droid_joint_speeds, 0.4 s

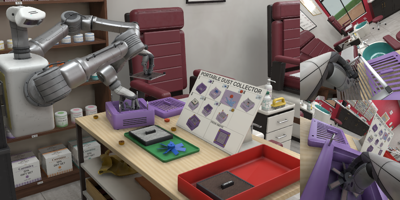R joints 109 13 -105 82 -97 83 -49, 572 77 47, 0 0 -100, 76 -65 0, 28, tips 15 28 134, 26 73 135, 7 72 135, -11 43 71. L joints 108 52 -106 71 -94 60 -116, 780 220 204, 0 0 -100, -94 -34 0, 7, tips 16 -37 134, 25 -60 135, 8 -59 134, -11 -47 60. Torso joints 645. Base. Camera -277 -1427 669, 52 80 -31, 84 -55 -1

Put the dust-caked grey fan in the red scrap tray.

[0.00, 0.00, 0.00, 0.00, 0.00, 0.00, 0.00, 0.90, -0.001, 0.016, -0.006, -0.002, -0.005, -0.003, 0.000, -0.009, -0.005, 0.000, 0.000, -0.004, 0.00, 0.00, 0.00, 0.00, 0.00, 0.00, 0.00, 1.00, 0.003, 0.000, 0.000, 0.000, 0.000, 0.000, 0.000, 0.000, 0.000, 0.000, 0.000, 0.000, 0.000, 0.000, 0.000, 0.000]
